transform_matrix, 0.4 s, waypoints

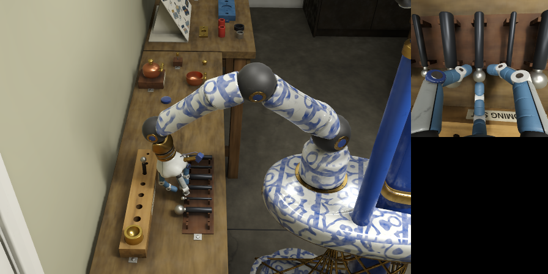R 475 128 26, -24 -13 -96, 26 95 -19, 30, tips 0 -23 146, 20 11 147, -20 12 146. Base. Camera 149 1090 1060, 19 -75 -63, -97 -26 1
matrix: -0.936 0.257 -0.239 0.475 0.293 0.947 -0.129 0.128 0.193 -0.191 -0.962 0.026; gripper: 0.030; thumb: 0.000 -0.023 0.146; index: 0.020 0.011 0.147; middle: -0.020 0.012 0.146
base: 0.000 0.000 0.000

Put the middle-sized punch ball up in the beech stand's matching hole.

matrix: -0.937 0.260 -0.234 0.473 0.294 0.948 -0.125 0.128 0.189 -0.186 -0.964 0.023; gripper: 0.028; thumb: 0.000 -0.021 0.146; index: 0.017 0.010 0.147; middle: -0.018 0.011 0.146
